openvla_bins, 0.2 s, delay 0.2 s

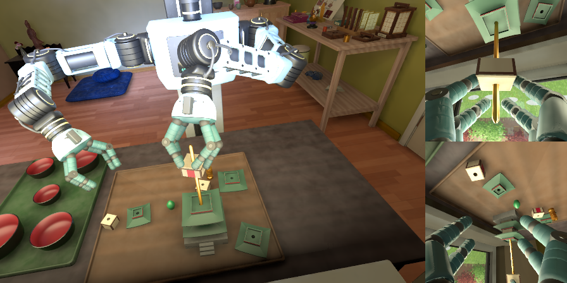R -284 84 576, 61 75 23, 45 -58 68, 64, tips 18 -40 131, 19 40 131, -19 40 131, -19 -39 131. L -43 41 447, -7 100 3, 97 8 -23, 39, tips 18 27 131, 19 -28 131, -19 -15 128, -19 15 128. Base. Camera 567, -8 -78 -62

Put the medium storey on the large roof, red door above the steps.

128 128 128 128 128 128 144 128 128 128 128 128 128 128 128 128 128 128 128 131 148 144 126 112 115 54 128 127 128 128 129 127 128 130 128 128 126 127 128 128 128
